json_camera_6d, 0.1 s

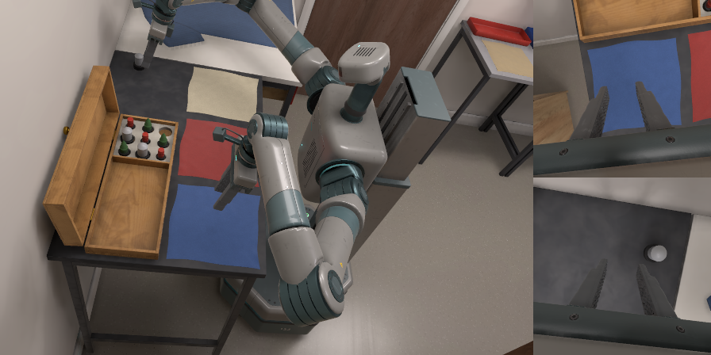R -405 -403 1467, -46 57 68, -3 -78 63, 48. L -116 48 1081, -46 56 69, -2 -78 62, 44. Base. Camera 1054, 23 -61 -76
{"right": {"position": [-0.405, -0.403, 1.467], "rotation": [-0.887, -0.270, -0.374, -0.026, -0.779, 0.626], "gripper": 0.048}, "left": {"position": [-0.116, 0.048, 1.081], "rotation": [-0.888, -0.273, -0.369, -0.019, -0.781, 0.624], "gripper": 0.044}, "base": [0.000, 0.000, 0.000]}

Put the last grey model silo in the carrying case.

{"right": {"position": [-0.424, -0.435, 1.489], "rotation": [-0.886, -0.273, -0.374, -0.021, -0.783, 0.622], "gripper": 0.048}, "left": {"position": [-0.116, 0.048, 1.081], "rotation": [-0.888, -0.273, -0.369, -0.019, -0.781, 0.624], "gripper": 0.044}, "base": [0.000, 0.000, 0.000]}
